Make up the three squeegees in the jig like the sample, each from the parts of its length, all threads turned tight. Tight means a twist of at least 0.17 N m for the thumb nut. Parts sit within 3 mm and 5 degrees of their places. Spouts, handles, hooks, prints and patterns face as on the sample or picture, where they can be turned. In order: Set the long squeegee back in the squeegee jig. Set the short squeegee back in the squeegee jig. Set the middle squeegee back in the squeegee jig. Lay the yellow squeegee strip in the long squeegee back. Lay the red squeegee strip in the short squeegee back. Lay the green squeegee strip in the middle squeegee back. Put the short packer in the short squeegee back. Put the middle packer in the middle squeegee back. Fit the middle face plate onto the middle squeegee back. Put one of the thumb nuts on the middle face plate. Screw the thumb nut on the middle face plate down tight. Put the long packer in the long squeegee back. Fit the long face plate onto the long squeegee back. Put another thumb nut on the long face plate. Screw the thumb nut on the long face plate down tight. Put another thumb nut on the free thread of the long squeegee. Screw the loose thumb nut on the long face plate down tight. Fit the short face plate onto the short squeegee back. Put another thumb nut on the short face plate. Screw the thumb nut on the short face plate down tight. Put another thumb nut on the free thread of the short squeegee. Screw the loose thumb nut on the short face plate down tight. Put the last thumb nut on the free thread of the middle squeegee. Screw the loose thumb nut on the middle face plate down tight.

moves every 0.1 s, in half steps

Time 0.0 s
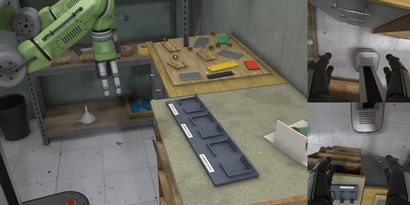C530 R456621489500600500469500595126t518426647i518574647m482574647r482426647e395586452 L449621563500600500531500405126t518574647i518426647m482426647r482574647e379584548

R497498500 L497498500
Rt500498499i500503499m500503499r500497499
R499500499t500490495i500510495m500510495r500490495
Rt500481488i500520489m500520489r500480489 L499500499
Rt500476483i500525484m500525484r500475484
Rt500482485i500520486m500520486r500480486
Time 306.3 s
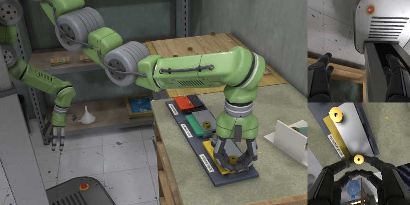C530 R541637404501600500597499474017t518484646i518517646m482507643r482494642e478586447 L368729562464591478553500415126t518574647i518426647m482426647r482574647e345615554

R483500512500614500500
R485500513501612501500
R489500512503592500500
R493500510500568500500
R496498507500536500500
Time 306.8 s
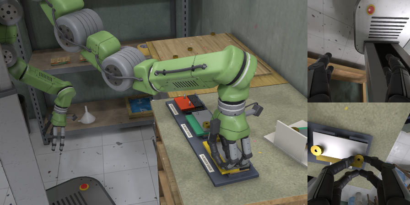C530 R538637407501600500543500410017t518484646i518517646m482507643r482494642e476591449 L368729562464591478553500415126t518574647i518426647m482426647r482574647e345615554

hold
R499500501500502500500
hold
hold
R497498500500498500500t500506498i500490497r500502500
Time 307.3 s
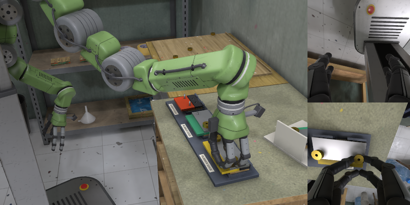C530 R538637407501600500537500407017t518484646i518517646m482507643r482494642e476591449 L368729562464591478553500415126t518574647i518426647m482426647r482574647e345615554

R497498500500496500500t500502499i500496499m500499500r500501500
R499498499500492500500t500499500i500501500m500501500r500499500
R499498499500484500500t500499500i500501500
R500496497500468500500t500498500i500502500m500502500r500498500
R503494494500448500500t500498500i500502500m500503500r500497500
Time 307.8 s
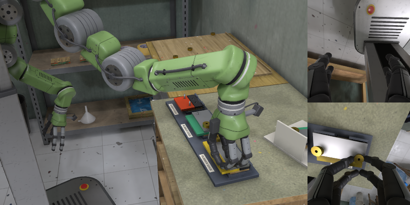C530 R538637406500600500549500413021t518482646i518519647m482509643r482493643e476590449 L368729562464591478553500415126t518574647i518426647m482426647r482574647e345615554

R507494493500420500500t500497500i500503500m500503500r500497500
R511496491499396499500t500499500
R514496491499386499500t500499500i500501500m500505501r500494501
R515494495499384499500i500499500m500506502r500493502e515472493
R516496498500382500500t500499500i500499500m500507503r500492503e514472497
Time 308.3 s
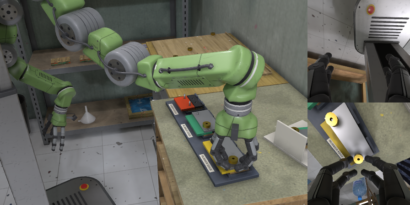C530 R542636404500600500598500482026t518480646i518522647m482514644r482487643e478585447 L368729562464591478553500415126t518574647i518426647m482426647r482574647e345615554

R516496504500382500500m500506503r500493503e513474498 Le503498503
R516498507499382499500m500505502r500495502
R513496510499382499500
R510496512499382499500
R507496515500382500500r500499500
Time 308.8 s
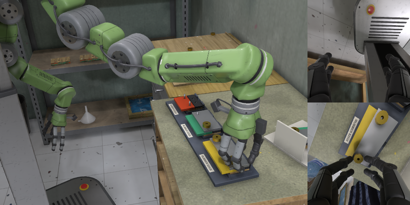C530 R546636406500600500564500577026t518479646i518521647m482520647r482480646e481580447 L369729562464591478553500415126t518574647i518426647m482426647r482574647e346614554

R506498517500382500500m500501500
R502496518499382499500
R498498520499382499500
R493498519500382500500
R491498519500382500500
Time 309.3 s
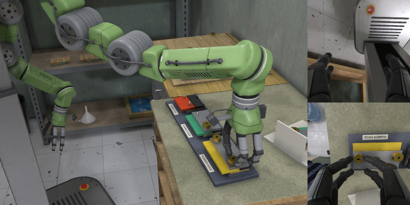C530 R547636410500600500464500593026t518479646i518521647m482521647r482479646e481579450 L368729562464591478553500415126t518574647i518426647m482426647r482574647e346614554

R488498516500382500500
R485498513500382500500
R482498510500382500500e483490509 Le500502500
R480498506499384499500
R479498502499384499500
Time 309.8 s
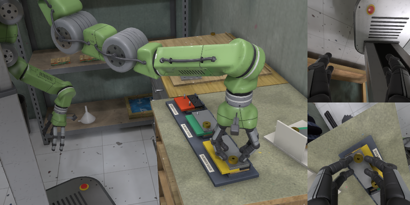C530 R543636413501600500401501516026t518479646i518521647m482521647r482479646e477578452 L369729562464591478553500415126t518574647i518426647m482426647r482574647e346615554

R480498498500382500500
R480498495500382500500
R483498492500382500500
R484498488500382500500
R487500485500382500500
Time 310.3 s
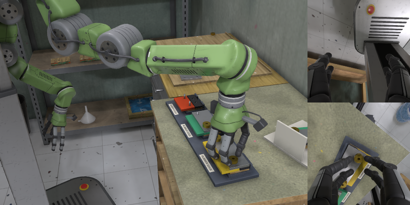C530 R539635411500600501438501422026t518479646i518521647m482521647r482479646e474575452 L368729562464591478553500415126t518574647i518426647m482426647r482574647e346614554

R490502485499386499500
R494502489499404499500
R497502492500430500500
R497500494500462500500
R499498499
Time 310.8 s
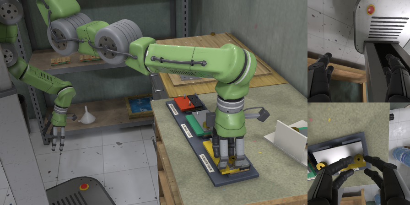C530 R538636408500600501506501400026t518479646i518521647m482521647r482479646e474572451 L368729562464591478553500415126t518574647i518426647m482426647r482574647e346614554

hold
hold
Rt500502500i500497500m500497500r500502500
Rt500504500i500495500m500495500r500504500
R499498501500504500500t500504500i500495500
R499498504500512500500t500504500i500498500m500495500r500504500
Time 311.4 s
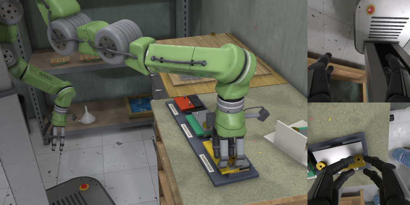C530 R538636408500600500506500400022t518481647i518519647m482518647r482482646e474572451 L368729562464591478553500415126t518574647i518426647m482426647r482574647e346614554

R499498507500528500500t500499500i500500499m500495500r500504500
R500498508500546500500m500495500r500504500
R500498511500576500500t500501500i500497499m500499500r500501500
R503498517500602500500t500506499i500492498m500496498r500504499
R506498517500616500500t500510497i500487496m500491496r500508496
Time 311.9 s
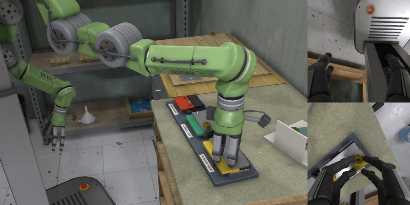C530 R539636411500600500454500411020t518482647i518518646m482513646r482486646e473575452 L368729562464591478553500415126t518574647i518426647m482426647r482574647e346614554

R510498515500618500500t500510496i500485495m500489495r500511495
R513498512500620500500
R514498508500620500500t500510497i500485495m500494498
R516498504500620500500m500495498
R516498501500618500500
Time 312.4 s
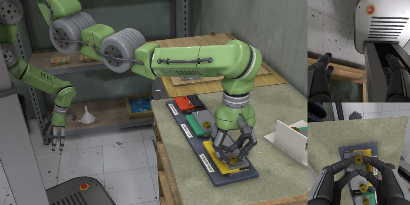C530 R543636413500600500400500497017t518483647i518517646m482505643r482493643e476579452 L368729562464591478553500415126t518574647i518426647m482426647r482574647e346614554

R516498498500620500500
R514498494501620499500
R512498490501620499500
R511498488500618500500
R507498487500618500500
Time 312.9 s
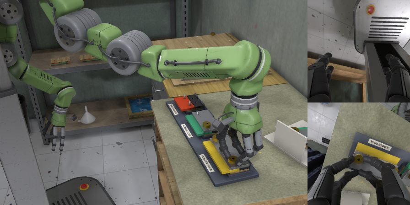C530 R546636411500600500440500580017t518484647i518517647m482505643r482493643e480580450 L368729562464591478553500415126t518574647i518426647m482426647r482574647e346614554

R504498484500620500500
R500498483500620500500
R497498483500618500500
R491498483500620500500
R488498486500620500500
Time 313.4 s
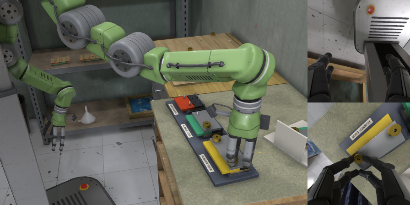C530 R547636406500600500550500586017t518483647i518517647m482505643r482493643e482580447 L368729562464591478553500415126t518574647i518426647m482426647r482574647e346614554

R486500489499620499500
R483498492499618499500
R480498495500618500500
R480500498501618499500
R480500500501618499500
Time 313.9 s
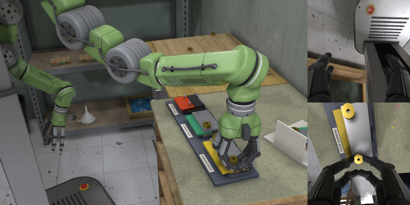C530 R543636404500600500600500498017t518483647i518517647m482505643r482493643e479585447 L368729562464591478553500415126t518574647i518426647m482426647r482574647e346614554

R480498506500620500500
R482500510501620501500
R485500513500614500500
R488500510500594500500
R492498509500570500500
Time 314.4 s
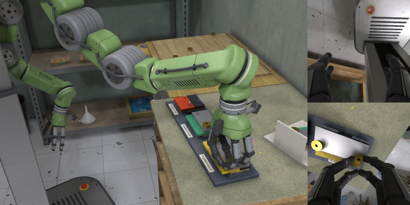C530 R539636406501600500553500415017t518483647i518517647m482505643r482493643e476589449 L368729562464591478553500415126t518574647i518426647m482426647r482574647e346614554

R494498506500538500500
R497500503500514500500
hold
hold
R497498500500498500500t500507497i500489496m500497499r500503499
